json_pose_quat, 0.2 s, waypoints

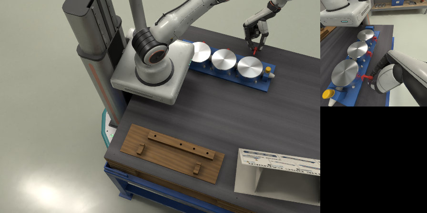R 433 339 197, 27 -59 -76, -94 1 -33, 3, tips 22 46 176, 23 77 178, 9 64 89, -14 61 80, -31 60 72. Base. Camera 505 -752 1748, -23 38 -90, 93 36 -9
{"arm": {"position": [0.433, 0.339, 0.197], "rotation": [0.103, 0.623, -0.702, 0.329], "gripper": 0.003, "thumb": [0.022, 0.046, 0.176], "index": [0.023, 0.077, 0.178], "middle": [0.009, 0.064, 0.089], "ring": [-0.014, 0.061, 0.080], "little": [-0.031, 0.060, 0.072]}, "base": [0.000, 0.000, 0.000]}

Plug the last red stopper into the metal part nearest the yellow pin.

{"arm": {"position": [0.434, 0.337, 0.196], "rotation": [0.101, 0.623, -0.703, 0.328], "gripper": 0.000, "thumb": [0.023, 0.055, 0.174], "index": [0.024, 0.068, 0.175], "middle": [0.009, 0.064, 0.090], "ring": [-0.014, 0.061, 0.079]}}
